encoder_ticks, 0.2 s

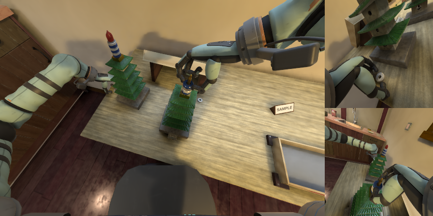R joints 95 76 -45 135 122 -70 70, 382 -58 251, -26 30 -92, 72 70 3, 11, tips 14 22 90, 14 54 92, 5 37 56. L joints 52 62 -33 90 121 -78 -5, 553 236 1, -21 -14 -97, -56 83 0, 22, tips 14 -16 90, 14 -63 92, 6 -37 63. Torso joints 130. Base. Head 0 46. Camera 217 0 453, 46 0 -89, 0 -100 0
3124,2914,1540,3588,3436,1253,2844,11,14,22,90,14,54,92,5,37,56,2644,2755,1673,3069,3422,1161,1989,22,14,-16,90,14,-63,92,6,-37,63,130,0,0,2048,2047,2568

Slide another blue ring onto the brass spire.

3112,2915,1538,3595,3421,1260,2842,8,14,23,90,15,51,91,5,37,56,2645,2755,1673,3069,3422,1161,1990,22,13,-16,91,14,-63,92,6,-37,62,130,0,0,2048,2047,2569
